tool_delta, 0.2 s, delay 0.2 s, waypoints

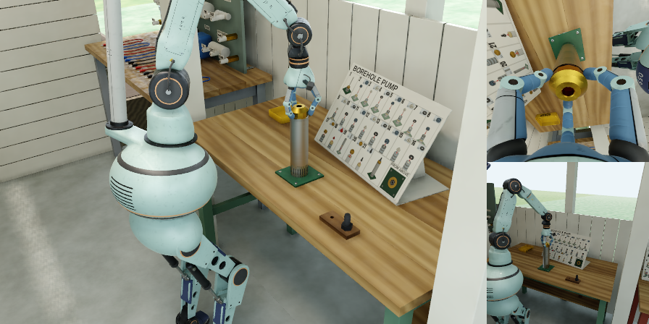R 142 643 1469, 0 100 1, -97 0 25, 54, tips 0 -35 147, 31 17 146, -30 17 146. Base. Camera 880, -3 49 87, 100 6 0

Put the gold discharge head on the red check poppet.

R499501501500500500485t500513496i485491495m515491495 B500500500
